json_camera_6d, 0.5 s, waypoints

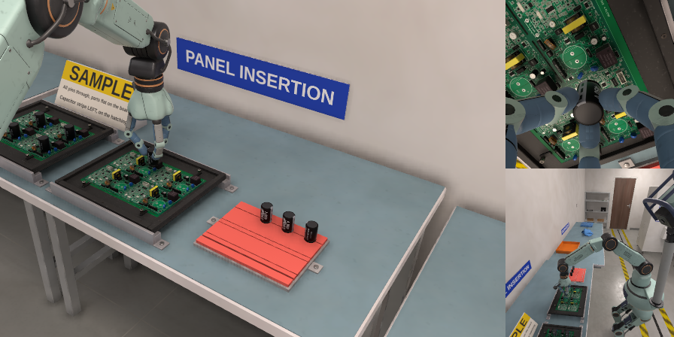R -221 -41 1148, -5 85 53, 100 6 -1, 20, tips 0 -19 146, 15 9 146, -16 9 146. Base. Camera 682, 4 -84 -54
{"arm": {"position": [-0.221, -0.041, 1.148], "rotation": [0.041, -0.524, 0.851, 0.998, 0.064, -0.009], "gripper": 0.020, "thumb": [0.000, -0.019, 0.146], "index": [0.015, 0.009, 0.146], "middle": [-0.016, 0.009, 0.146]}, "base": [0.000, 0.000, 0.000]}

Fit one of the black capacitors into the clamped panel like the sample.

{"arm": {"position": [-0.247, -0.033, 1.168], "rotation": [0.041, -0.526, 0.850, 0.998, 0.067, -0.006], "gripper": 0.005, "thumb": [0.000, -0.010, 0.143], "index": [0.005, 0.002, 0.141], "middle": [-0.005, 0.004, 0.141]}, "base": [0.000, 0.000, 0.000]}
